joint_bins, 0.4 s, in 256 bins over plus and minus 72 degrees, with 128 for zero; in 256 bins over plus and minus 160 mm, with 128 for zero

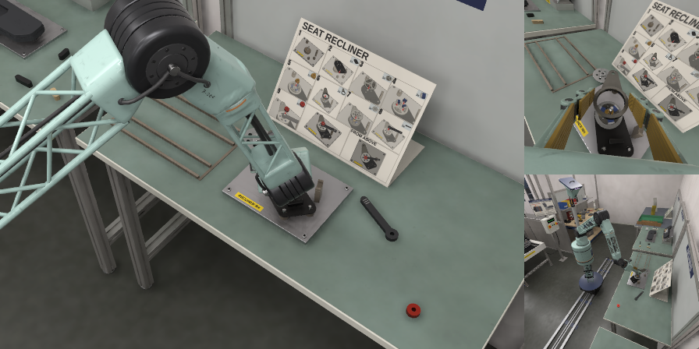R joints 54 55 103 94 43 24, 733 -583 1014, 73 14 -67, 25 -96 8, 85. Torso joints 294. Base. Camera -339 -709 2242, 63 10 -77, 16 -99 0

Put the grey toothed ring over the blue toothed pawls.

128 132 130 142 128 127 107 128 128 128 128
